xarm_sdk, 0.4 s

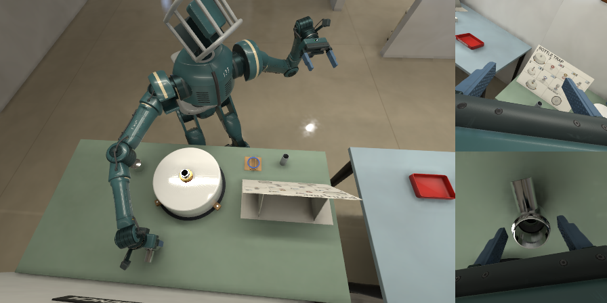R 543 -531 808, 1 0 -100, -53 -85 0, 82. L 324 402 1159, 95 -19 -24, -16 -97 16, 110. Base. Camera 780 -260 1736, -44 20 -87, 47 88 -3
right.set_servo_cartesian([543.3, -531.5, 808.3, 180.0, -0.4, -32.2])
right.set_gripper_position(635)
left.set_servo_cartesian([323.7, 402.0, 1159.3, 145.7, -73.3, 24.1])
left.set_gripper_position(850)
base.move(0.0, 0.0, 0.0)

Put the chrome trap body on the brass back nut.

right.set_servo_cartesian([543.0, -531.6, 805.7, 180.0, -0.4, -32.2])
left.set_servo_cartesian([323.6, 402.1, 1159.3, 145.7, -73.3, 24.1])
base.move(0.1, 0.2, 0.0)
